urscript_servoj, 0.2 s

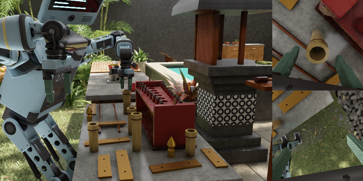R joints 52 108 -17 114 109 -92 17, 351 -507 303, 0 0 -100, 0 -100 0, 110. L joints 142 57 -121 131 93 -73 -60, 384 248 172, 0 -1 -100, 77 -64 1, 70. Torso joints 402. Base. Camera 797 -1300 506, -22 95 -22, 98 22 -1
servoj([0.9135, 1.8817, -0.2924, 1.9825, 1.8943, -1.6073, 0.3041]) # right
rq_move(0) # right
servoj([2.4736, 0.9952, -2.1169, 2.2922, 1.6298, -1.2791, -1.0417]) # left
rq_move(93) # left
set_torso([0.402])
set_base([0.000, 0.000, 0.0000])

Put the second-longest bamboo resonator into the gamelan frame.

servoj([0.9119, 1.8799, -0.2971, 1.9839, 1.8911, -1.6042, 0.3048]) # right
servoj([2.4286, 0.9797, -2.1589, 2.2893, 1.5629, -1.2275, -1.0181]) # left
set_torso([0.404])
set_base([0.000, 0.000, 0.0001])
